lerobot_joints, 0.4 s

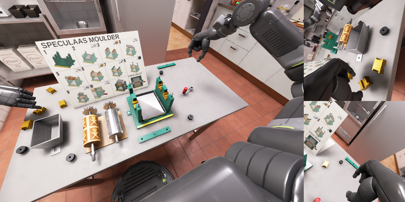R joints 133 82 -102 101 92 -74 11, 485 -434 1011, 0 0 -100, 99 16 0, 23, tips 15 20 125, 15 73 126, 6 44 74, -10 40 66, -21 40 59. L joints 97 43 -92 43 132 -96 -131, 587 338 851, 26 -19 -95, 58 81 -1, 26, tips 15 -18 124, 15 -76 125, 7 -43 74, -10 -40 66, -22 -39 59. Torso joints 193. Base. Camera 140 -34 1267, 53 -29 -80, -40 -91 6
{"right_j1.pos": 132.5, "right_j2.pos": 81.6, "right_j3.pos": -101.8, "right_j4.pos": 100.6, "right_j5.pos": 92.4, "right_j6.pos": -74.3, "right_j7.pos": 10.9, "right_grip.pos": 24, "right_thumb_x.pos": 14.6, "right_thumb_y.pos": 20.2, "right_thumb_z.pos": 124.6, "right_index_x.pos": 15.1, "right_index_y.pos": 73.4, "right_index_z.pos": 125.9, "right_middle_x.pos": 6.4, "right_middle_y.pos": 43.9, "right_middle_z.pos": 73.8, "right_ring_x.pos": -9.9, "right_ring_y.pos": 40.3, "right_ring_z.pos": 66.2, "right_little_x.pos": -21.2, "right_little_y.pos": 39.6, "right_little_z.pos": 59.1, "left_j1.pos": 96.7, "left_j2.pos": 43.3, "left_j3.pos": -91.7, "left_j4.pos": 43.4, "left_j5.pos": 131.6, "left_j6.pos": -95.8, "left_j7.pos": -130.7, "left_grip.pos": 28, "left_thumb_x.pos": 14.6, "left_thumb_y.pos": -18.1, "left_thumb_z.pos": 124.4, "left_index_x.pos": 14.8, "left_index_y.pos": -75.8, "left_index_z.pos": 125.2, "left_middle_x.pos": 6.5, "left_middle_y.pos": -43.4, "left_middle_z.pos": 73.9, "left_ring_x.pos": -9.9, "left_ring_y.pos": -40.3, "left_ring_z.pos": 65.9, "left_little_x.pos": -21.5, "left_little_y.pos": -38.9, "left_little_z.pos": 59.5, "t1.pos": 192.6, "forward.pos": 0.0, "left.pos": 0.0, "turn_left.pos": 0.0}

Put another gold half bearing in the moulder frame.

{"right_j1.pos": 132.5, "right_j2.pos": 81.7, "right_j3.pos": -101.7, "right_j4.pos": 100.8, "right_j5.pos": 92.3, "right_j6.pos": -74.2, "right_j7.pos": 10.9, "right_grip.pos": 25, "right_thumb_x.pos": 14.7, "right_thumb_y.pos": 20.2, "right_thumb_z.pos": 124.6, "right_index_x.pos": 15.0, "right_index_y.pos": 73.2, "right_index_z.pos": 125.9, "right_middle_x.pos": 6.5, "right_middle_y.pos": 44.1, "right_middle_z.pos": 74.2, "right_ring_x.pos": -9.9, "right_ring_y.pos": 40.0, "right_ring_z.pos": 65.6, "right_little_x.pos": -21.9, "right_little_y.pos": 39.7, "right_little_z.pos": 58.6, "left_j1.pos": 96.4, "left_j2.pos": 42.8, "left_j3.pos": -91.8, "left_j4.pos": 42.7, "left_j5.pos": 131.1, "left_j6.pos": -95.9, "left_j7.pos": -131.6, "left_grip.pos": 28, "left_thumb_x.pos": 14.7, "left_thumb_y.pos": -17.9, "left_thumb_z.pos": 124.4, "left_index_x.pos": 14.4, "left_index_y.pos": -75.7, "left_index_z.pos": 125.2, "left_middle_x.pos": 6.5, "left_middle_y.pos": -43.4, "left_middle_z.pos": 74.0, "left_ring_x.pos": -9.9, "left_ring_y.pos": -40.3, "left_ring_z.pos": 65.4, "left_little_x.pos": -21.3, "left_little_y.pos": -39.0, "left_little_z.pos": 59.5, "t1.pos": 192.6, "forward.pos": 0.0, "left.pos": 0.1, "turn_left.pos": 0.0}
